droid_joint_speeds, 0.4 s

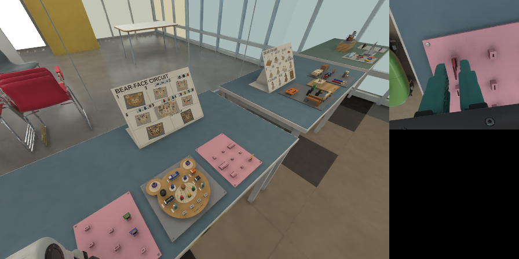R joints -91 79 106 91 -78 -74 87, 675 316 56, 0 0 -100, 100 0 0, 17. Torso joints 456. Base. Camera 507 143 584, 57 -47 -67, -63 -78 0

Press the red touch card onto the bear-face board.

[0.00, -0.02, 0.01, -0.01, 0.01, 0.01, 0.00, 0.82, 0.000, 0.000, 0.000, 0.000]
